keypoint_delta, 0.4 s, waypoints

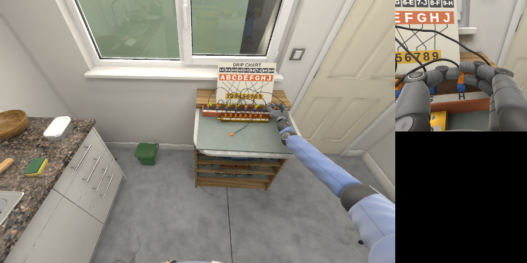R 551 758 967, 15 13 98, 98 7 -16, 0, tips 0 -12 157, 15 5 157, -15 14 160. Base. Camera 1711, 0 73 68, 100 0 0

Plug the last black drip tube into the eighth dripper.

R499518500500500500500500500t500516490i500489494m500482491 B500500500
